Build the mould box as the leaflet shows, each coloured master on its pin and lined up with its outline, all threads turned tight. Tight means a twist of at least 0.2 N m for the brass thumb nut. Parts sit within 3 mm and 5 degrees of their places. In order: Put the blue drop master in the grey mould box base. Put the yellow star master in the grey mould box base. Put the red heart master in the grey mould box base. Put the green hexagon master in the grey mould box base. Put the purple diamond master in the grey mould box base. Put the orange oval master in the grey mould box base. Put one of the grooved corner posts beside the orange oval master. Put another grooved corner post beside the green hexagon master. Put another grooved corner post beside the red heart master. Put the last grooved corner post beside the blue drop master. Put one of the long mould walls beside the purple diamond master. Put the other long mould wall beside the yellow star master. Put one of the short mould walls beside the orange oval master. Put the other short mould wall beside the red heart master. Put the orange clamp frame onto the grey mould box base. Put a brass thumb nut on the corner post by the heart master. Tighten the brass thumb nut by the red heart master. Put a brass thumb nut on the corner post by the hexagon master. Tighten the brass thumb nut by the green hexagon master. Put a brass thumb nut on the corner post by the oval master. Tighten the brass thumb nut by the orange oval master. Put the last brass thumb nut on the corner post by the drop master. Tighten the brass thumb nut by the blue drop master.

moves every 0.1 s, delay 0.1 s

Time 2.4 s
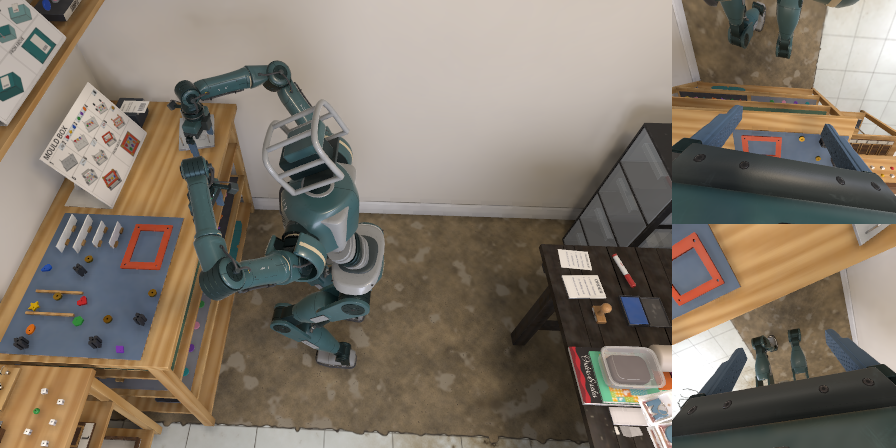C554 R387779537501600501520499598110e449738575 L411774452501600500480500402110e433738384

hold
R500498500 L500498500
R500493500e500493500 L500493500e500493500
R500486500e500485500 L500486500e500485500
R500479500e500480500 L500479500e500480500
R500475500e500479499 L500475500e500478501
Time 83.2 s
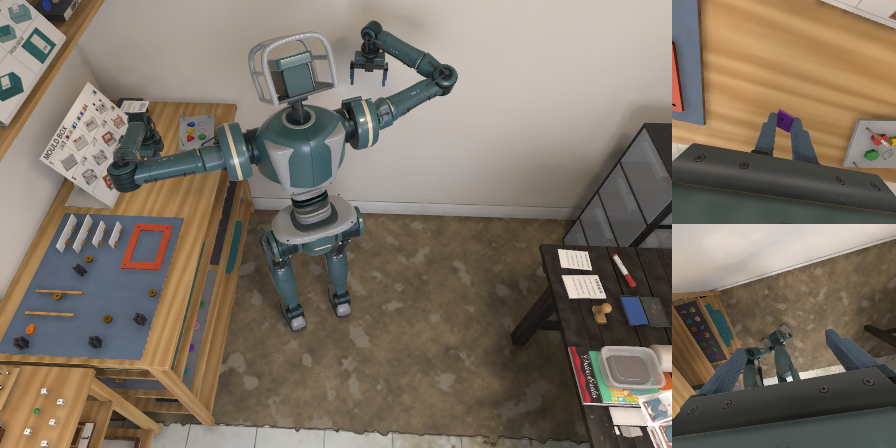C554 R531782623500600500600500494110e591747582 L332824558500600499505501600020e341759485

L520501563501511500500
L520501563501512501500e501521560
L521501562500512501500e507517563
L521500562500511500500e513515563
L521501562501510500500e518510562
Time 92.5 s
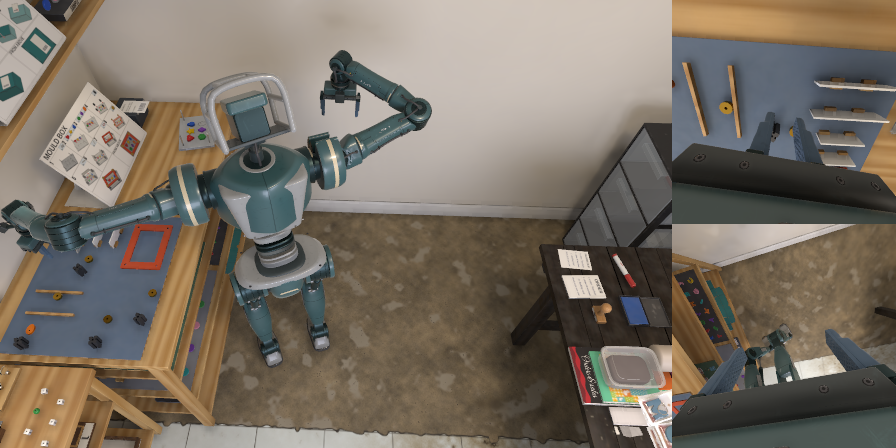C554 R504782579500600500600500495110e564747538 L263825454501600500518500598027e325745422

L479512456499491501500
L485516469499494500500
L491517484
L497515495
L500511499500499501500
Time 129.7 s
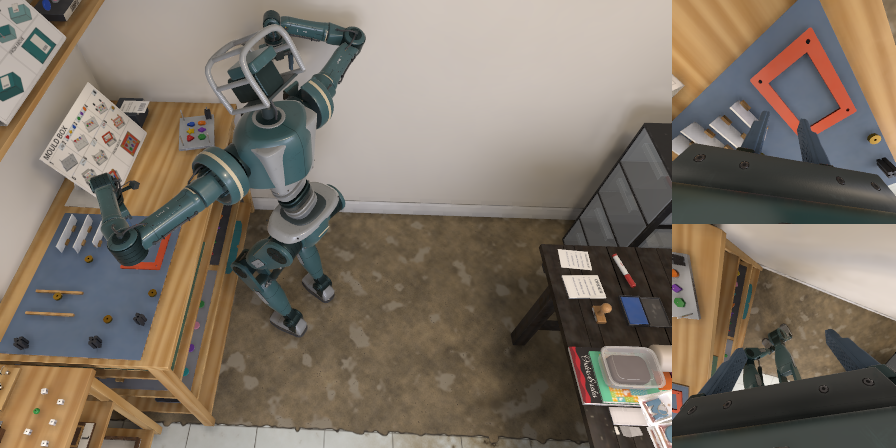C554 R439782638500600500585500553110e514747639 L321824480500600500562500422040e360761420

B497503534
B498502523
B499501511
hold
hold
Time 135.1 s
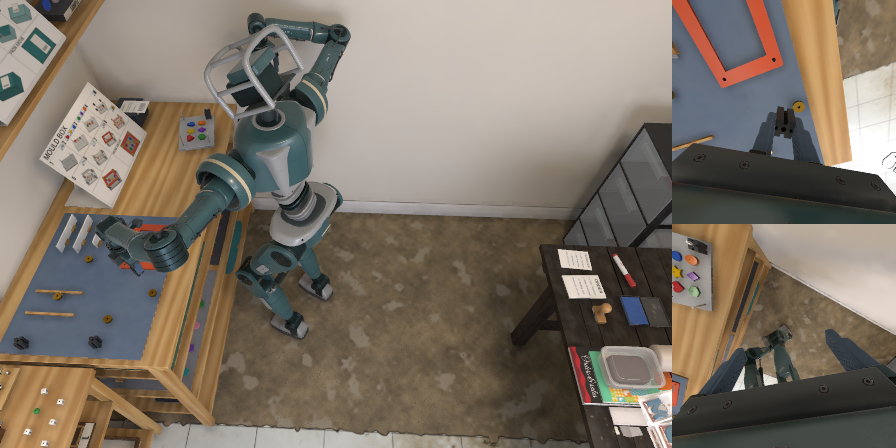C554 R428782635500600500580500561110e500747643 L341820442500600499580500440023e396737401

L497499569501520500500e452549512
L499499567500518500500e449556522
L500498565500515500500e450556531
L503499553500511500500e461546532
L503498538500508500500
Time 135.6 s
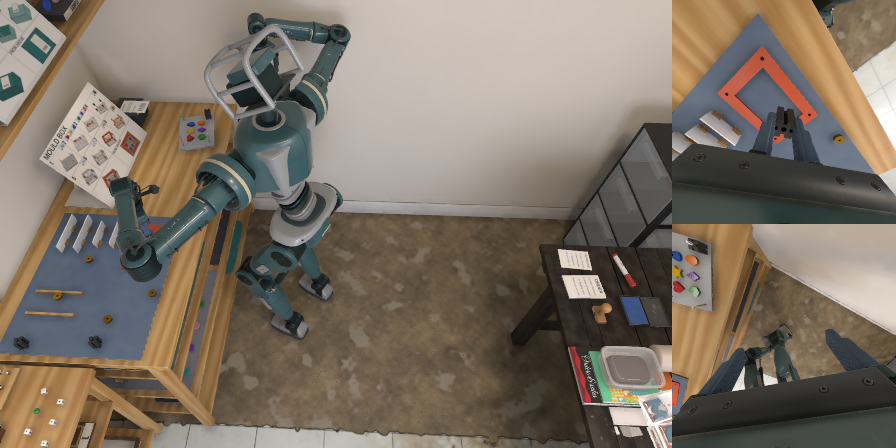C554 R428782635500600500580500561110e500747643 L340820479500600500554500416023e369764411

L503499520
hold
hold
hold
hold
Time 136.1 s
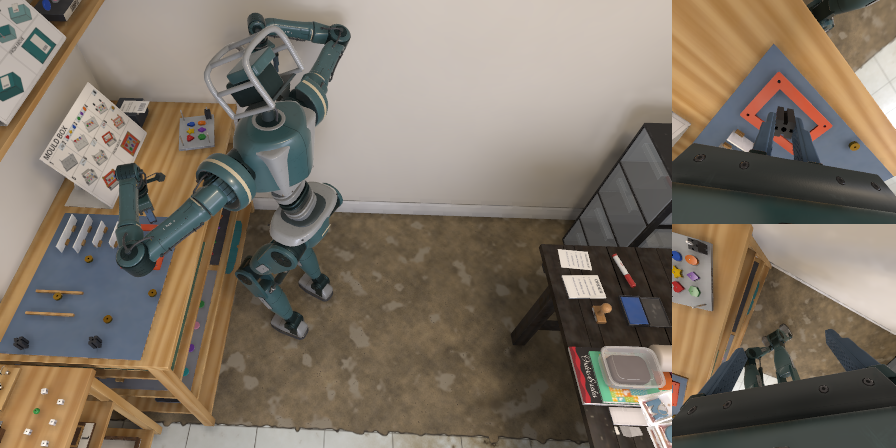C554 R428782635500600500580500561110e500747643 L340819489500600500548500412023e362773418

hold
B500500496
B500500484
B500500467
B500500452
B500500441
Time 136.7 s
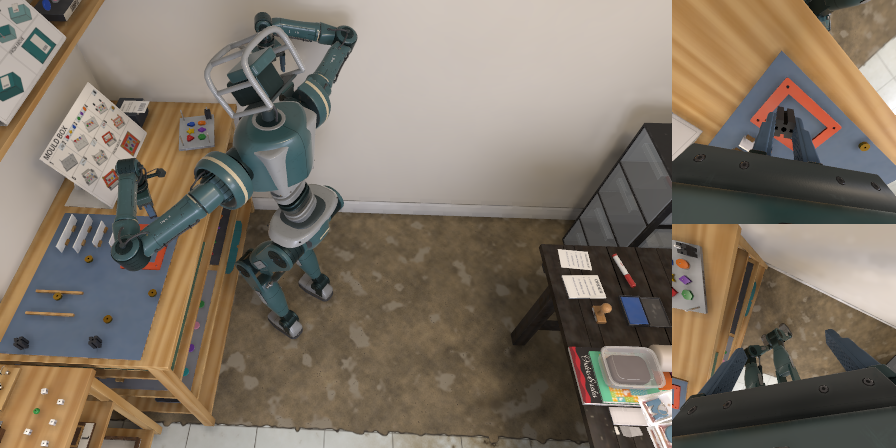C554 R437782636500600500584500555110e507747641 L339819497500600500542500409023e357772423

B500500436
B500500436
B500500441
B500500451
B500500465
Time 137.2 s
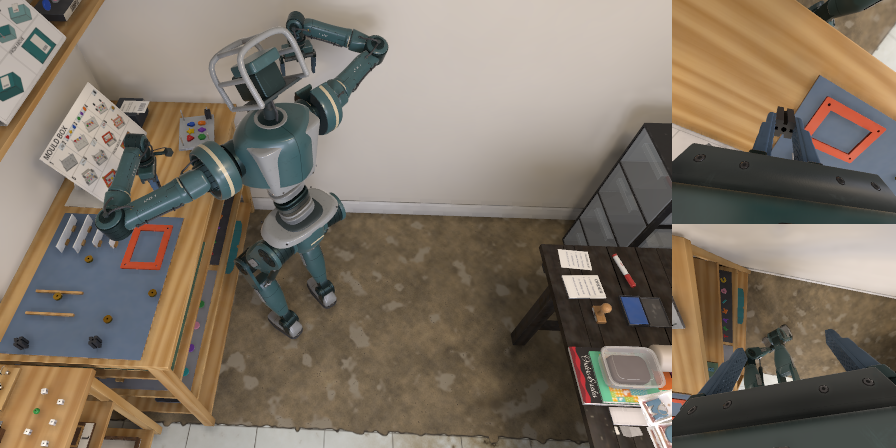C554 R465782637500600500594500534110e534747625 L338819525500600499520500402023e338773449

B500500482
hold
hold
hold
hold
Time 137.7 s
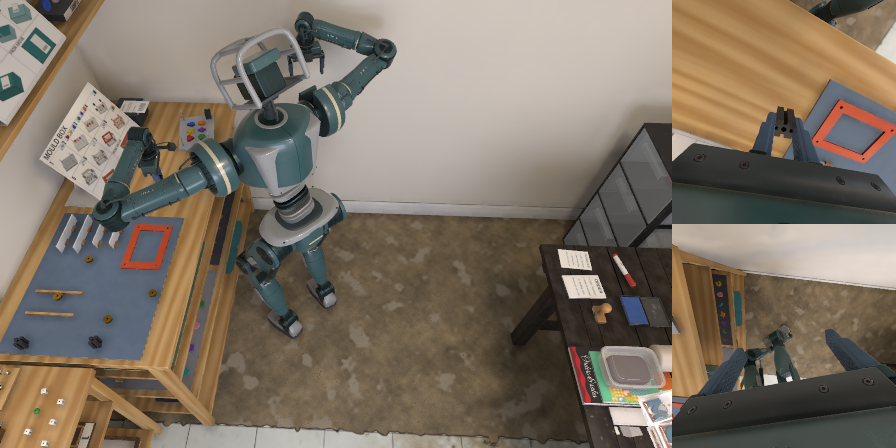C554 R471782637500600500596500529110e542747620 L338819530500600500515500401023e334773456

L501500502
L504499511
L508499524
L513499540
L518499552e490520559
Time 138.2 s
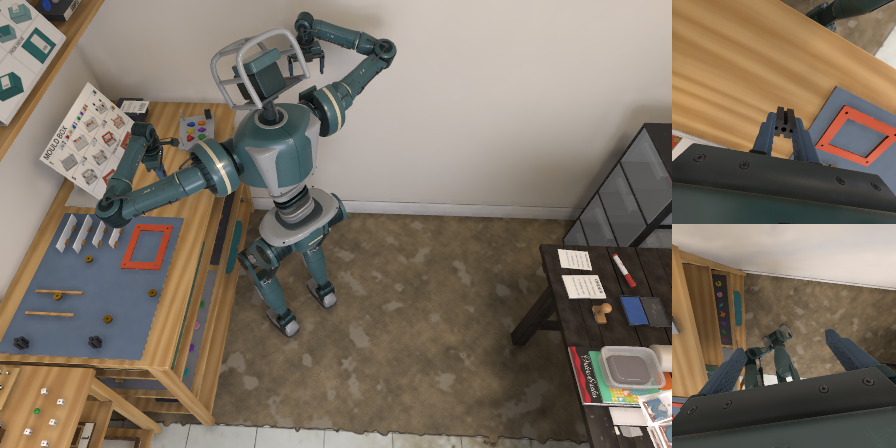C554 R471782637500600500596500529110e542747620 L341819538500600500515500401023e332776463

L520498558500499500500e491504564
L520498560e493490562
L521498560e499488562
L521498560e505488561
L520498561502499500500
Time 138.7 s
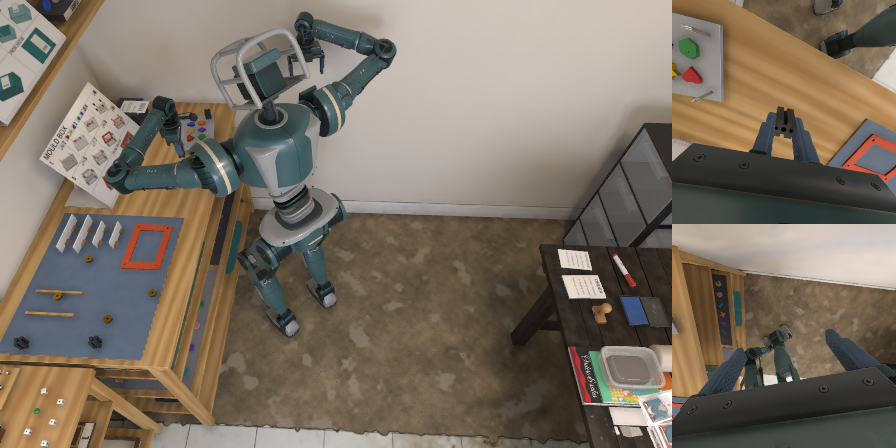C554 R471782637500600500596500529110e541747620 L351818570500600499516499401023e328778498

L520498561
L521500560501499500500
L520502557
L516507547
L511511534
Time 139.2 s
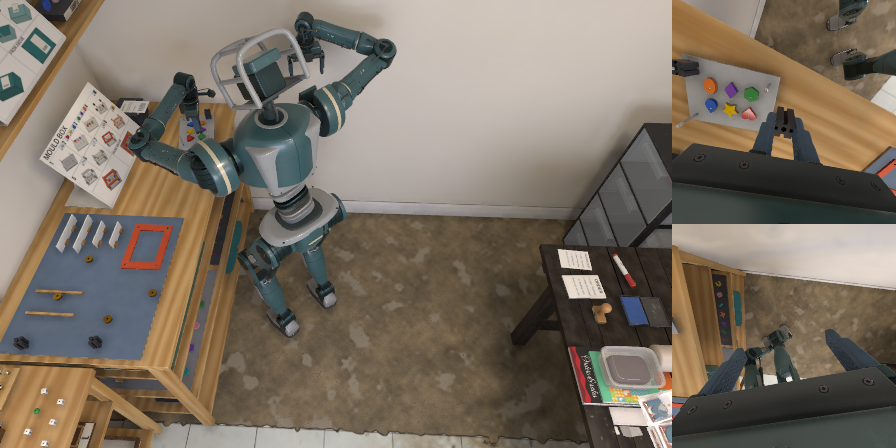C554 R471782637500600500596500529110e541747620 L362818603500600499518499402023e339775530

L506513519
L502513507501500500500
L500511501
L500507500
L500504500
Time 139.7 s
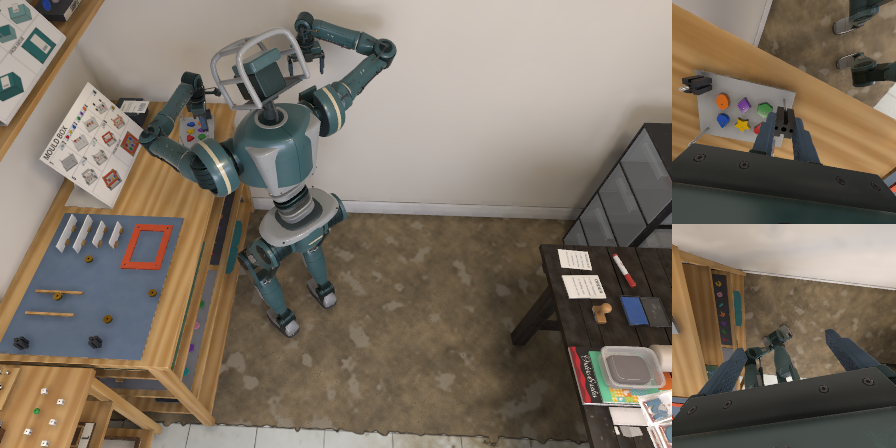C554 R471782637500600500596500529110e542747620 L365824610500600500518500402023e345776538

hold
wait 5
L500501500
L500503500
L500504500
L500505500
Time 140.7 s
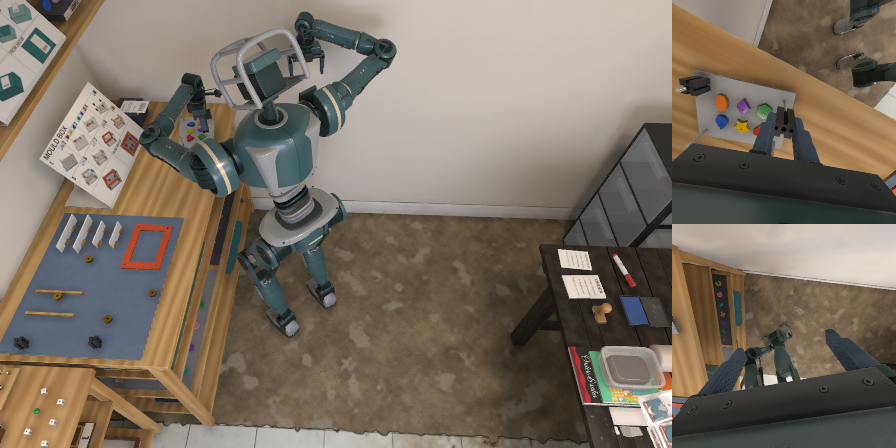C554 R471782637500600500596500529110e542747620 L365825610500600500518500402023e345777538

L500506500
L500506500
L500505500
L500505500
L500505500
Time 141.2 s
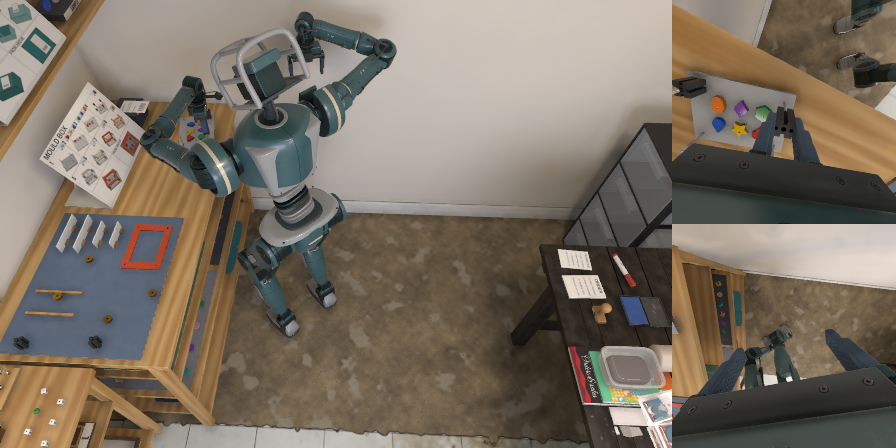C554 R471782637500600500596500529110e542747620 L365828610500600500518500402023e346778537

L500506500
L500506500
L500506499
L500505499
L500505500
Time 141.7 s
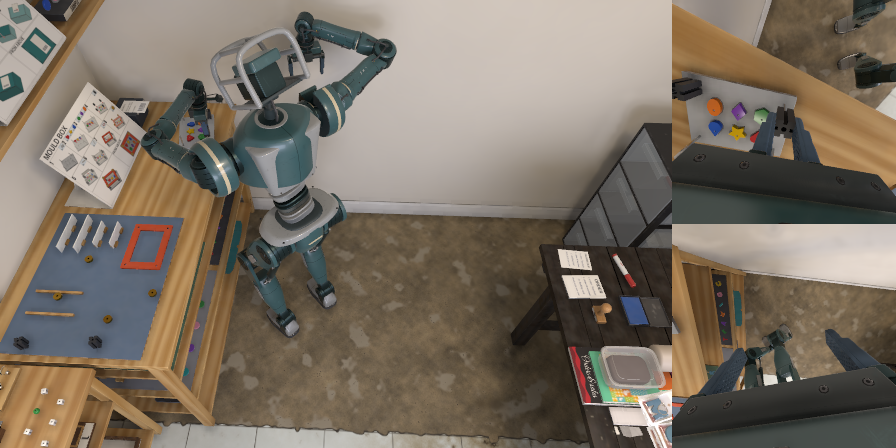C554 R471782637500600500596500529110e542747620 L365831610500600501518500402023e346780537

L499505500
L500506500
L500506500
L500505500
L500505500
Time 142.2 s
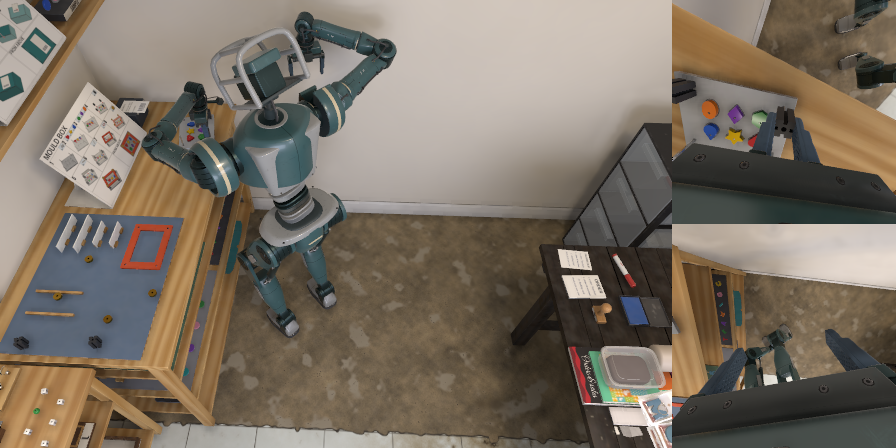C554 R471782637500600500596500529110e542747620 L364835610500600500518500402023e346781537

L500506500
L500506500
L500505500
L500505500
L500506500
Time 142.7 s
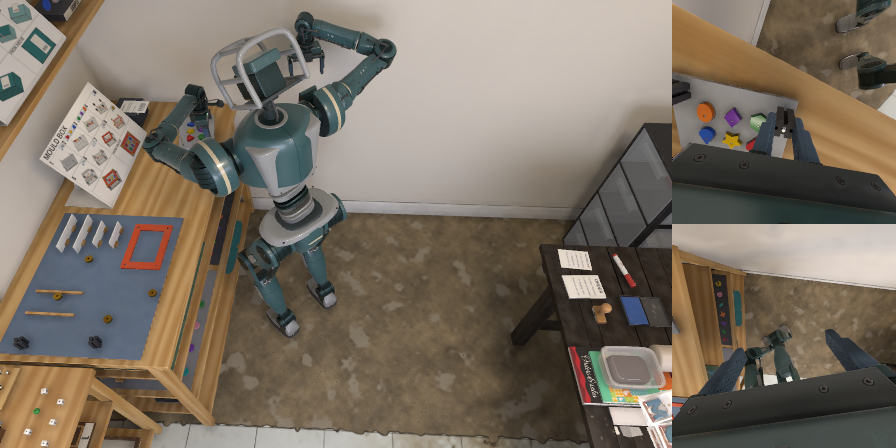C554 R471782637500600500596500529110e542747620 L364838610500600500518500402023e347782537

L500506500
L500505500
L500505500
L500506500
L500504500
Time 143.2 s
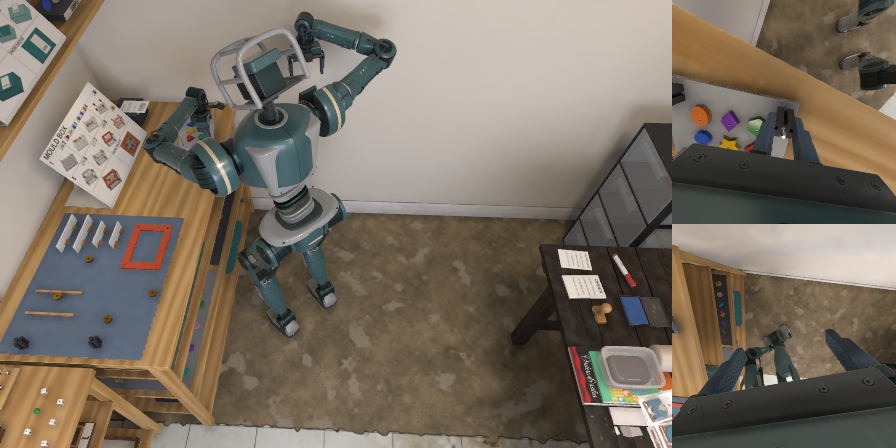C554 R471782637500600500596500529110e542747620 L364841610500600500518500402023e347784537

L500502500
hold
hold
L500500500
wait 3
L500500500500500500510
L500500500500500500509
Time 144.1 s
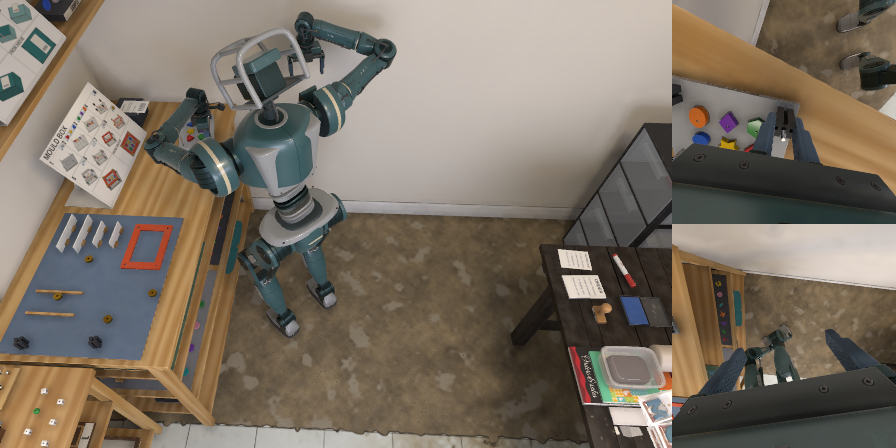C554 R471782637500600500596500529110e542747620 L364841610500600500518500402023e347784537

hold
hold
L500496500
L500484500
L499474499
L498469497499499500500
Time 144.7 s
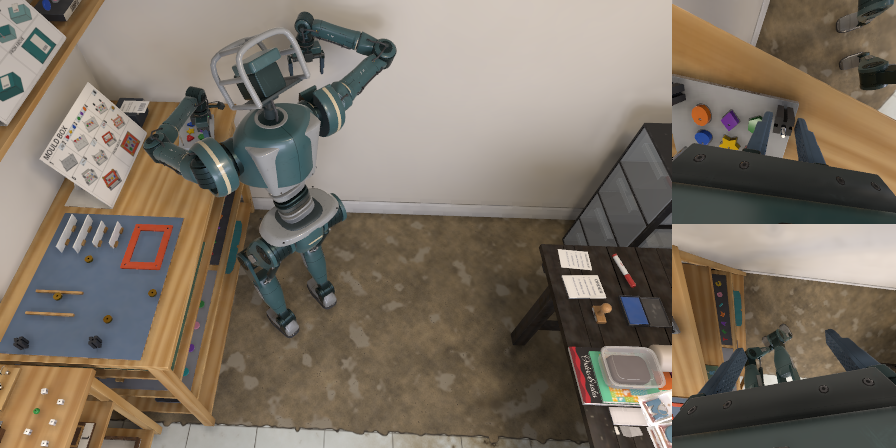C554 R471782637500600500596500529110e542747620 L364838610500600501518500402032e347783537

L493471488499497500508
L484479470500495500500
L476488454500493500500
L471495445500491500500
L469499441500489499500
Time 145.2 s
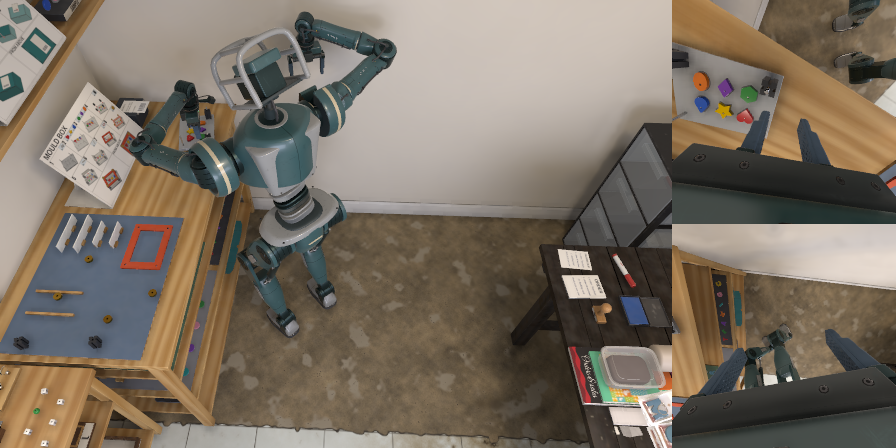C554 R471782637500600500596500529110e542747620 L358826597500600500525500403040e337778526

L468501439499488499500
L469500439499488500500
L470501439500487500500
L471501439500486500500
L472501437499486499500
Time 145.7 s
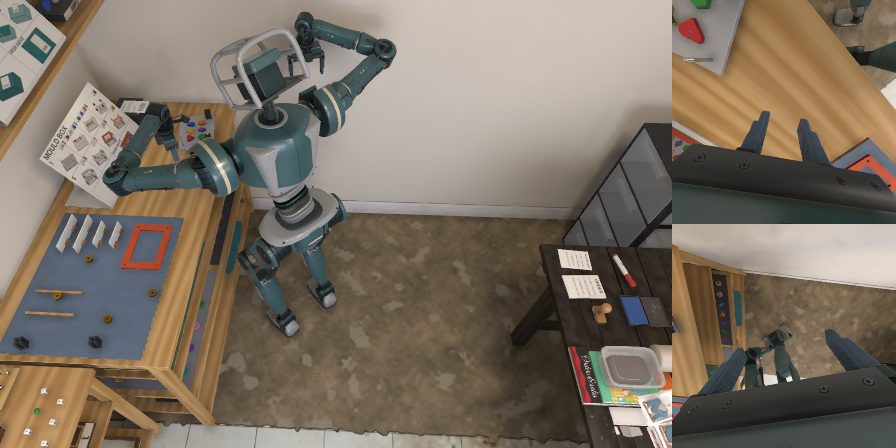C554 R471782637500600500596500529110e542747620 L341825564500600501546501411040e327777491

L473500437499486499500
L475500437500486500500
L476500437500485500500
L478500436499485500500
L480500435499485500500
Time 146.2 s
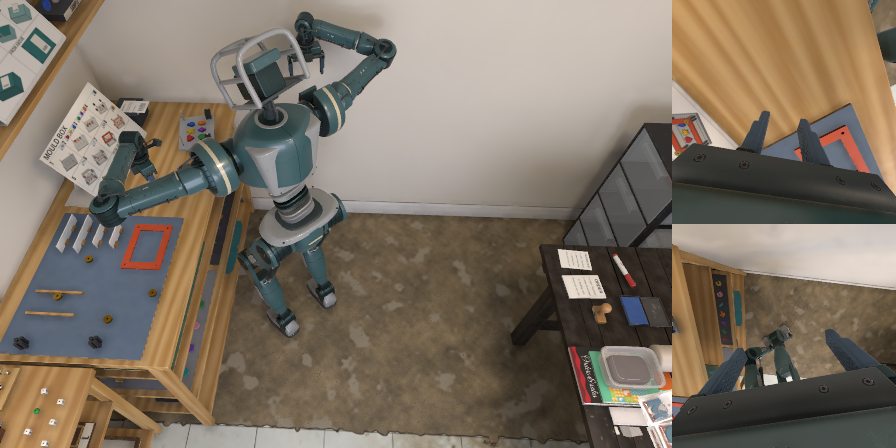C554 R471782637500600500596500529110e542747620 L327825529500600501569500427040e334767455

L481500434500484500500
L483500434500484500500
L485500433499485500500e538472465
L487500433499485500500
L489500433500485500500
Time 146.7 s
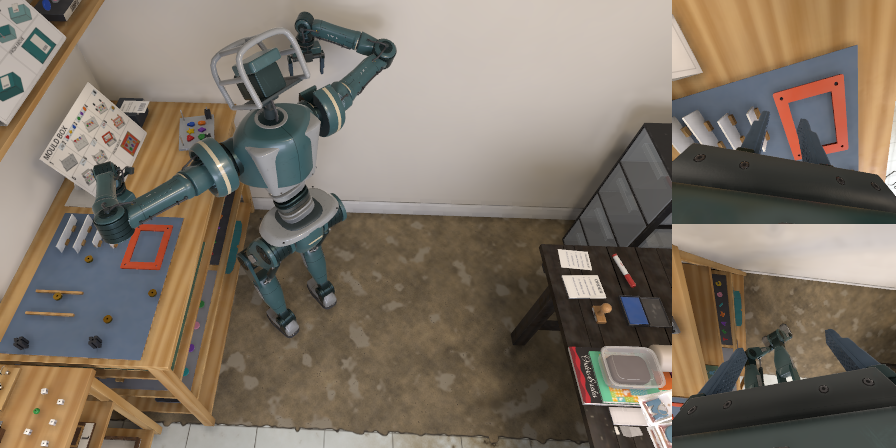C554 R471782637500600500596500529110e542747620 L318825493500600500587500450040e353750430

L492500433500485500500
L494500432499485500500
L496500432499485500500e530490487
L498500432500486500500e527495489
L499500433500486500500e524496491
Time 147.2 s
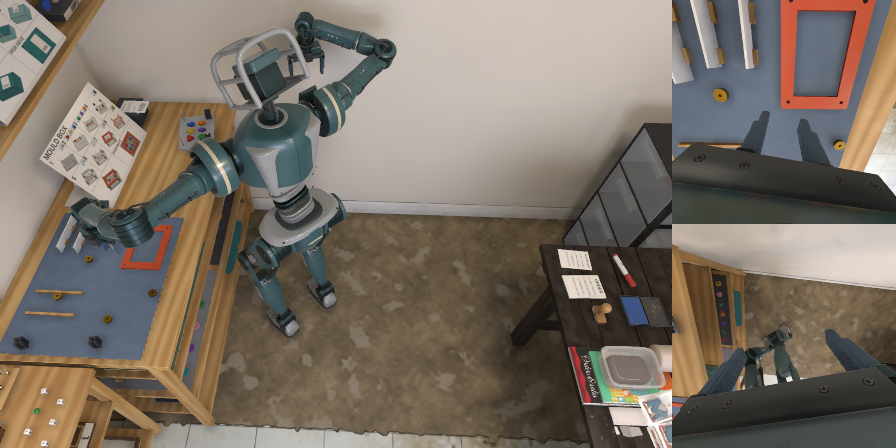C554 R471782637500600500596500529110e542747620 L314825456500600500598500478040e372740420

L500499433499487500500e519499493
L500499433499488500500e514501495
L500500433500488500500e509505496
L500500433500488500500e505509496
L501501433499489500500e499512497
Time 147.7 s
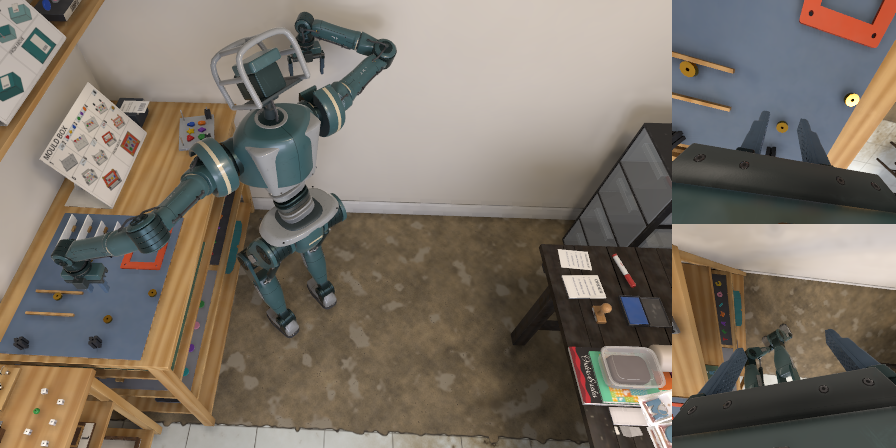C554 R471782637500600500596500529110e542747620 L313825419500600501600500503040e382740417

L500504438499491500500e493517498
L500508448499493500500
L500512463499495500500
L499514481499497500500
L499513494
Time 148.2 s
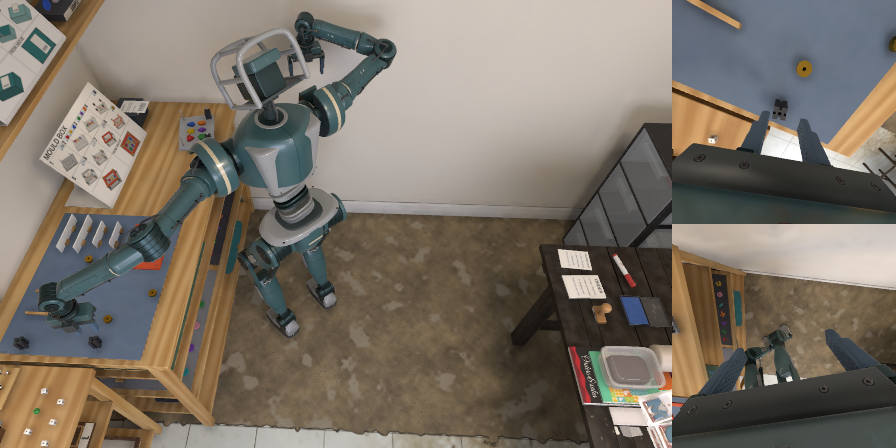C554 R471782637500600500596500529110e542747620 L314829388500600501598500519040e378749416

L500509499
L499506500
hold
hold
hold
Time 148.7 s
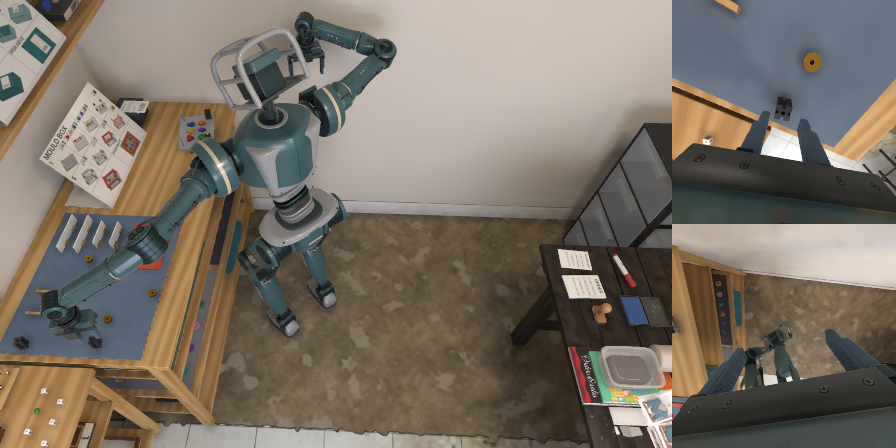C554 R471782637500600500596500529110e542747620 L313833386500600500598500520040e377752416

hold
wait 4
L500514500500499500500
L499526500
L498524501500499500500
L499515501
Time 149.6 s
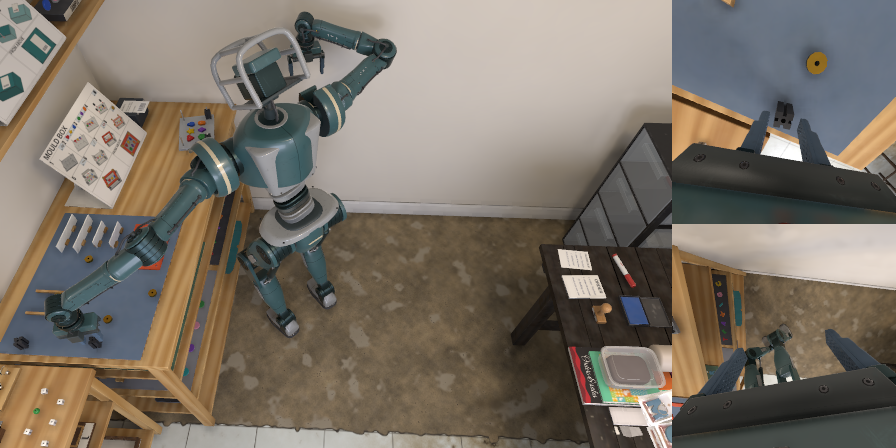C554 R471782637500600500596500529110e542747620 L313840386500600500598500521040e375754417

L500507500
hold
hold
L500500500
L500500500500500500460
hold
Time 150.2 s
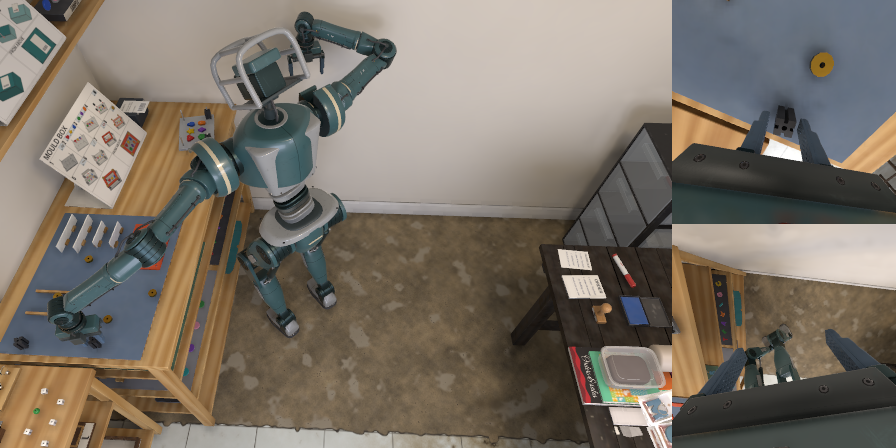C554 R471782637500600500596500529110e542747620 L313843386500600500598500521040e374757417

hold
hold
hold
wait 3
L500488500
L501473502500502500500
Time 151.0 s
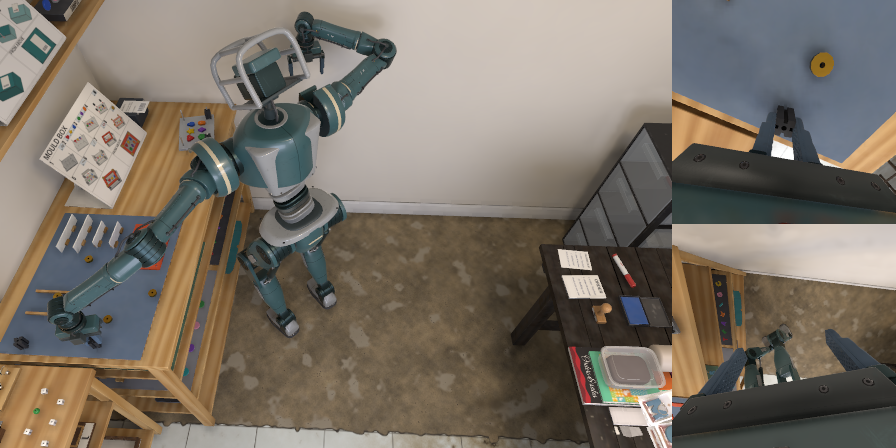C554 R471782637500600500596500529110e542747620 L313843386500600500598500521023e374757417

L501458508500504500500
L501449519501507500500e516472497
L500455536501509499500e518473499
L500467551500510499500
L500482562500511500500
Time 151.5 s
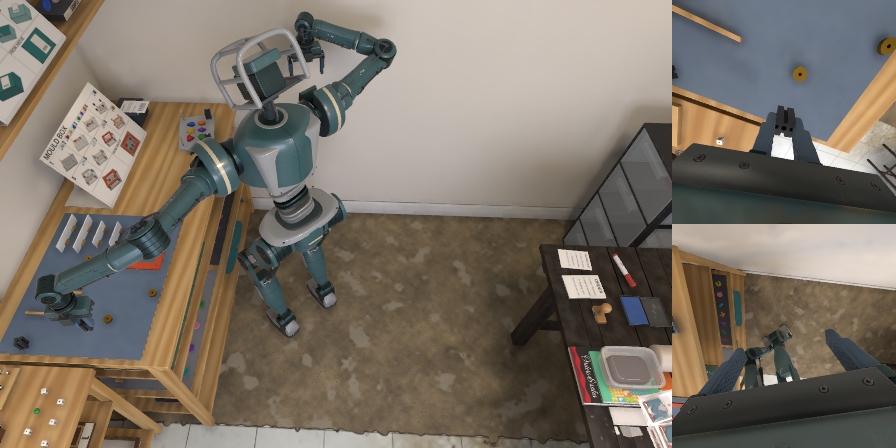C554 R471782637500600500596500529110e541747620 L313821395500600500599500511023e381744416

L500494567501512500500
L500500568501513500500
L500501568501513500500e493497503
L501501568501514500500
L501501567501514500500
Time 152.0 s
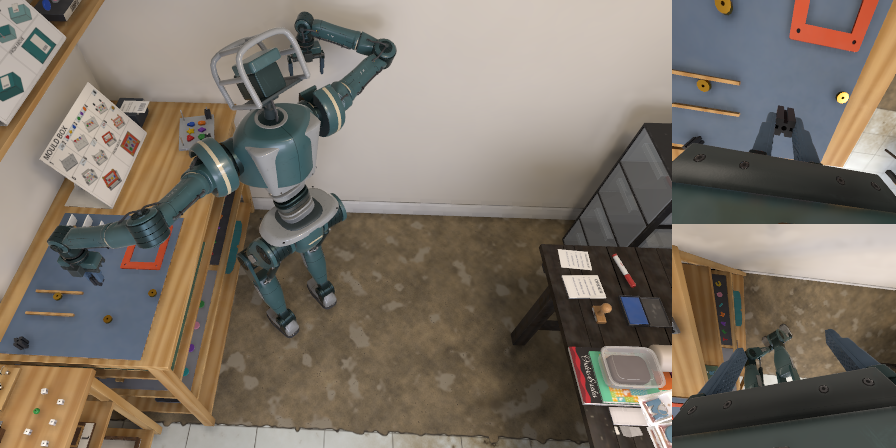C554 R471782637500600500596500529110e541747620 L313817431500600499599500488023e382736418

L501500567501515500500
L502500568501515500500
L503500568501515500500e470513510
L504500567500515500500e465517514
L505500567500515500500e462523517
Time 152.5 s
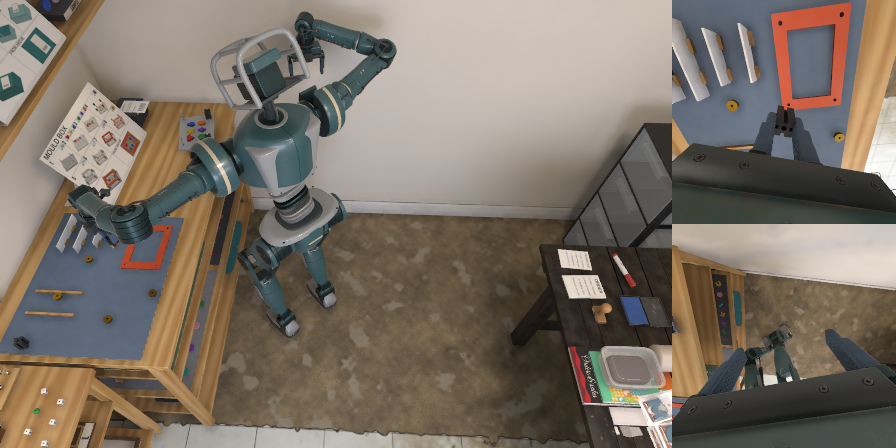C554 R471782637500600500596500529110e542747620 L314817468500600500592500460023e369738422

L506501567501515500500e460527522
L506500568501516500500
L508500567500516499500
L509500567500515500500
L509501567500515500500
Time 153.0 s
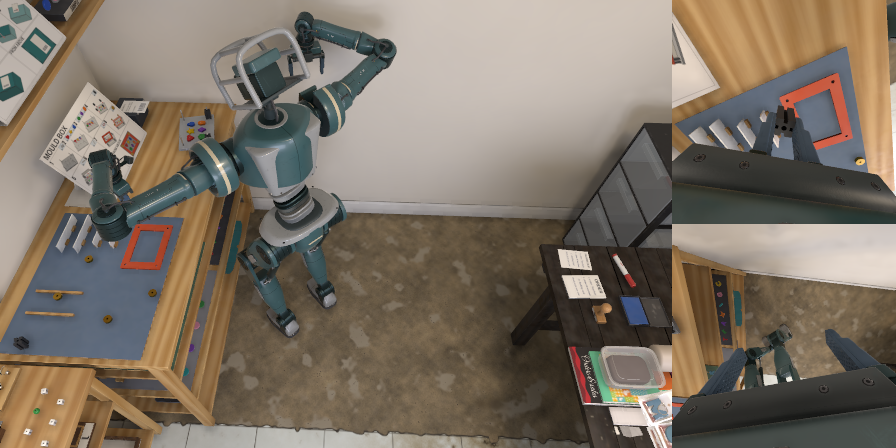C554 R471782637500600500596500529110e542747620 L318817505500600500576500435023e346754437

L510501567501515500500
L512500567501515500500
L514500566500515500500
L515500566500514500500
L515500566500514500500e492511566
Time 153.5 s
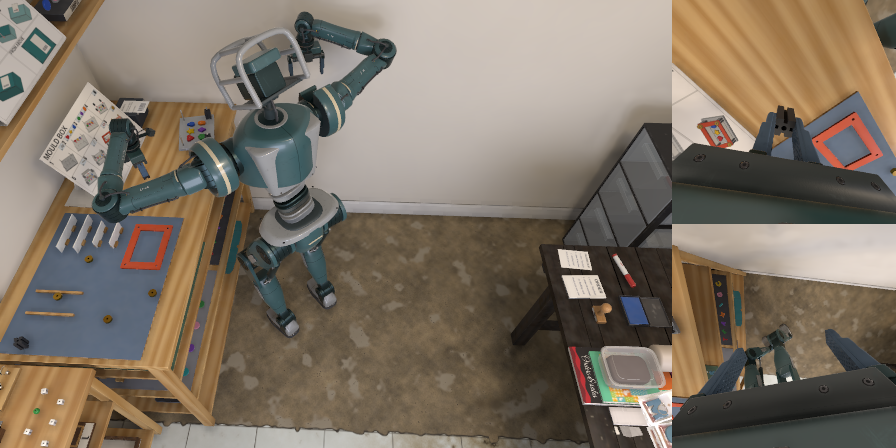C554 R471782637500600500596500529110e542747620 L323817542500600500554500416023e330774469

L516500566501513500500e498506566
L516500566501513501500
L516501565501512501500
L515501565501511500500
L515503563501510500500
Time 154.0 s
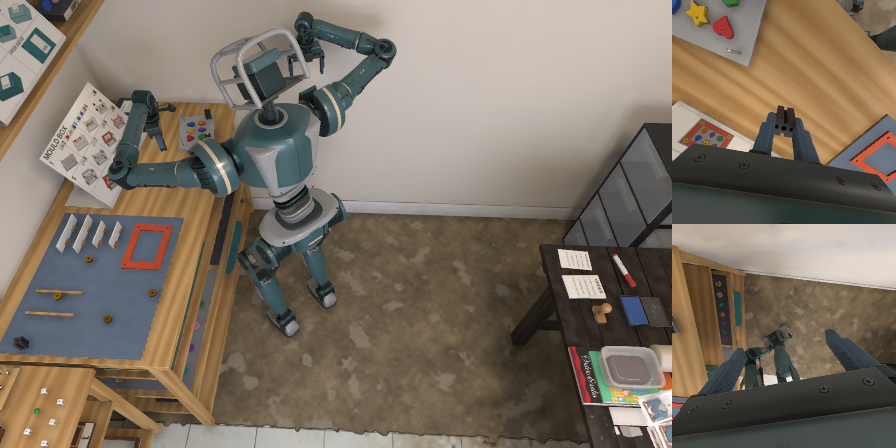C554 R471782637500600500596500529110e542747620 L331817578500600500532500405023e330778506

L513507554501508501500
L510511541501506501500
L505514524501504500500
L501515510
L499513502
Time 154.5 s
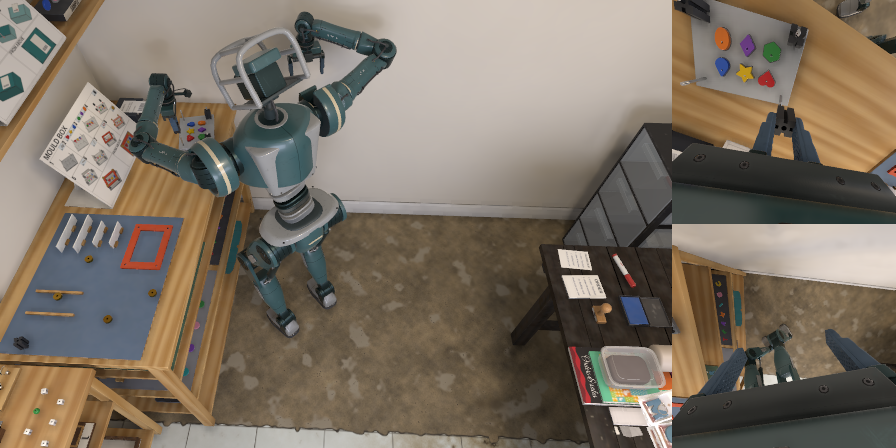C554 R471782637500600500596500529110e542747620 L337821604500600500519500402023e339776530

L500508500500501500500
hold
L500501500500500500500
hold
hold
hold
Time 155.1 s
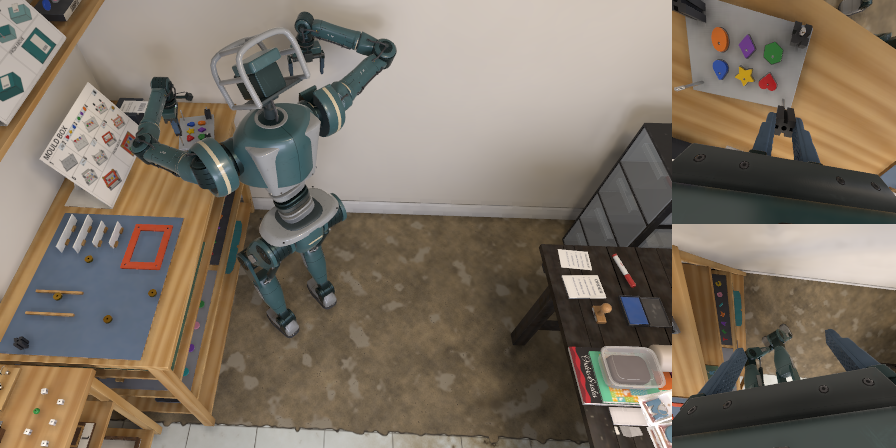C554 R471782637500600500596500529110e542747620 L337825605500600500518500402023e340778530

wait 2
L500501500
L499503501
L499505501
L500505501
L500505500
L500505500
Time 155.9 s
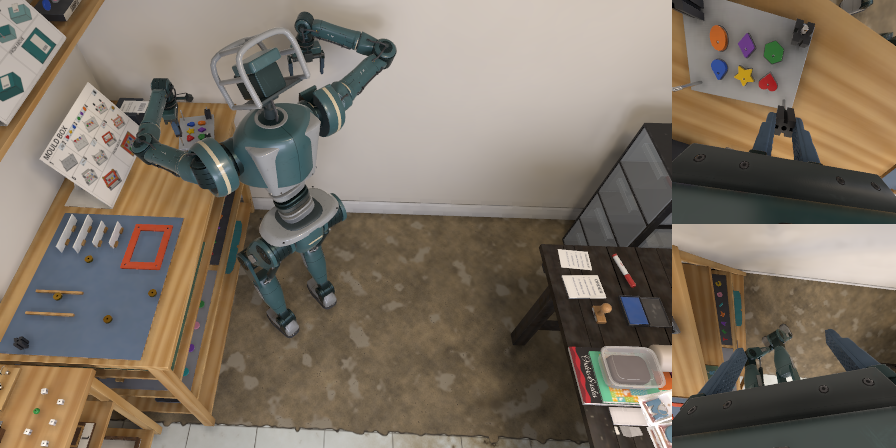C554 R471782637500600500596500529110e542747620 L337827605500600500518500402023e340778530

L500505500
L500505500
L500506500
L500506500
L500505500
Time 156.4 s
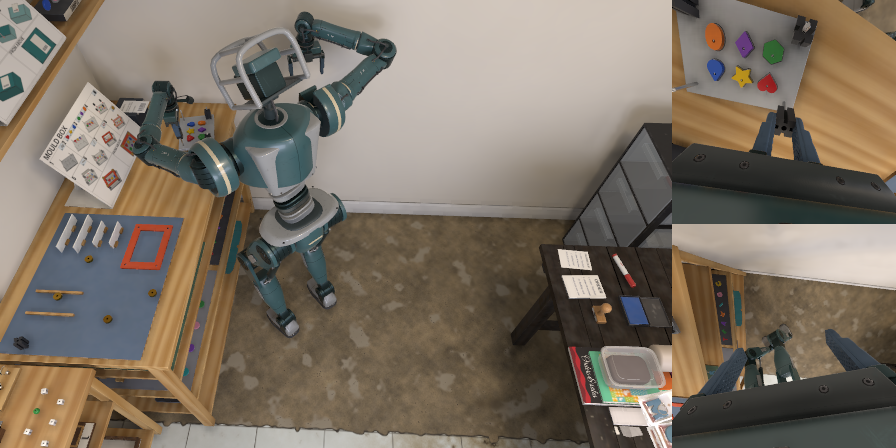C554 R471782637500600500596500529110e542747620 L337830605500600500518500402023e341780530

L500505500
L500506500
L500506500
L500505500
L500505500
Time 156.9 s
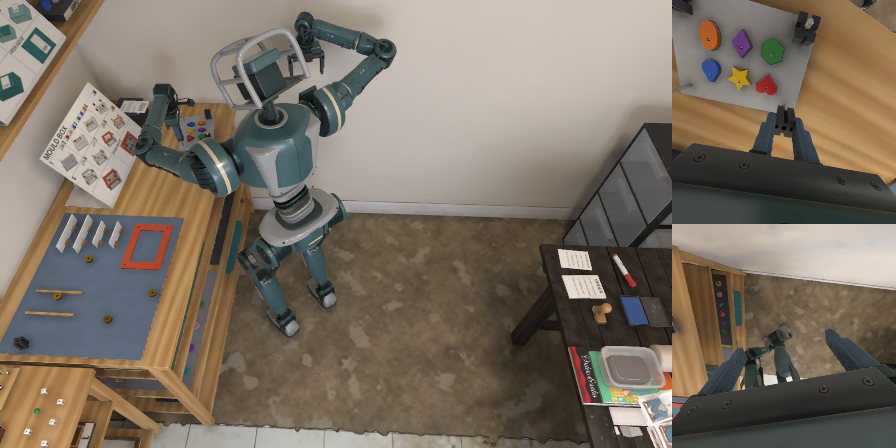C554 R471782637500600500596500529110e542747620 L337833605500600500518500402023e341781530

L500505500
L500505500
L500506500
L500506500
L500505500
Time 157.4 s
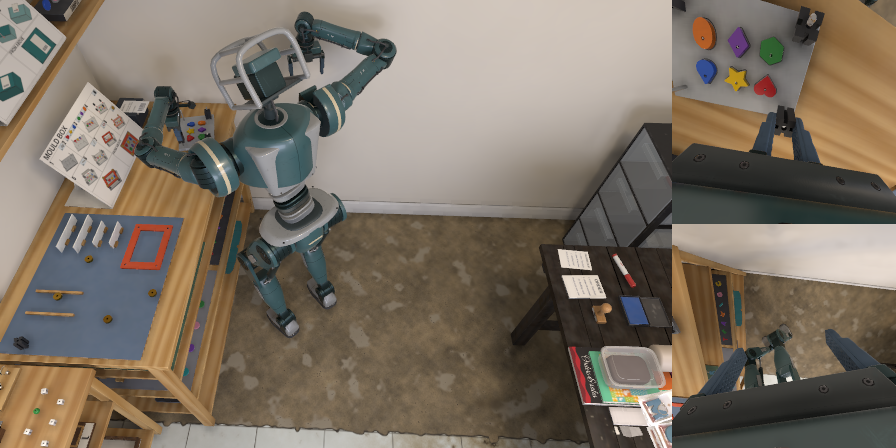C554 R471782637500600500596500529110e542747620 L337836605500600500518500402023e342782530

L500505500
L500506500
L500506500
L500505500
L500505500
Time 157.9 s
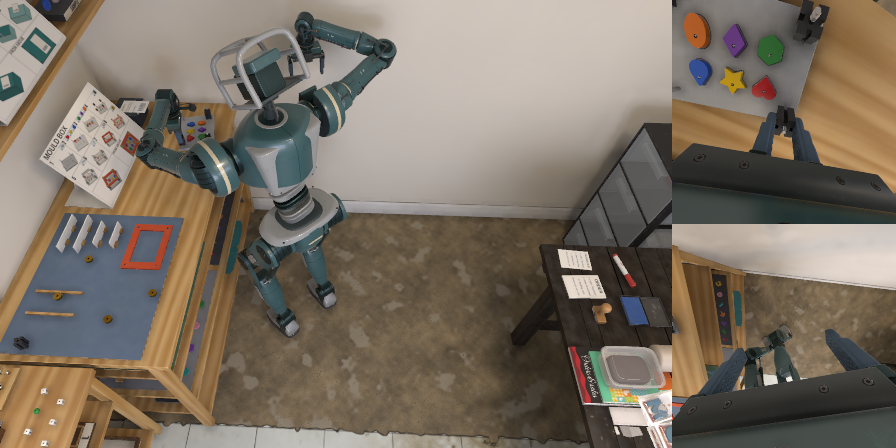C554 R471782637500600500596500529110e542747620 L337839605500600500518500402023e342784530

L500505500
L500505500
L500504500
hold
hold
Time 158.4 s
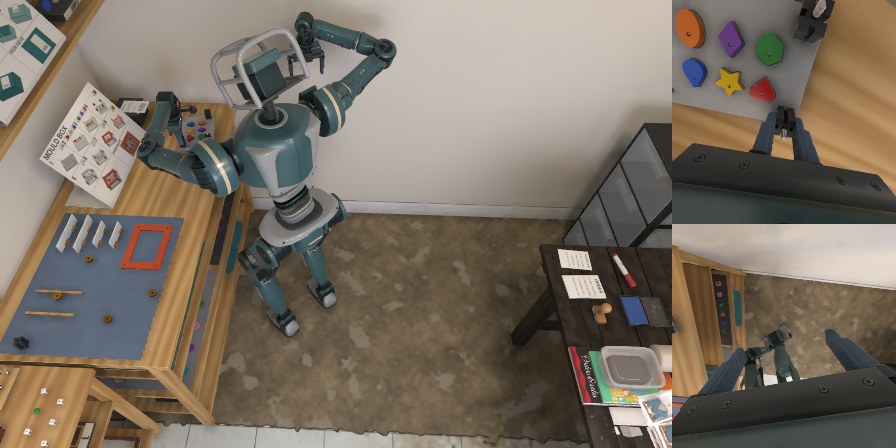C554 R471782637500600500596500529110e542747620 L337841605500600500518500402023e342785530

L500502499500500500510
L500502499500500500509
hold
hold
L500492500
L500480500
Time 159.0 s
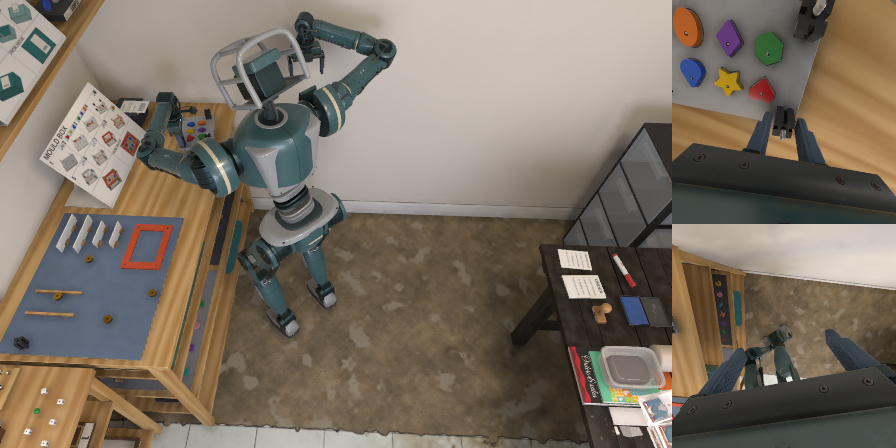C554 R471782637500600500596500529110e542747620 L337842605500600500518501402032e342785530

L499471499
L499469497500499500500
L495473485500497500508
L488481466500495499500e482501468
L482489450500492499500
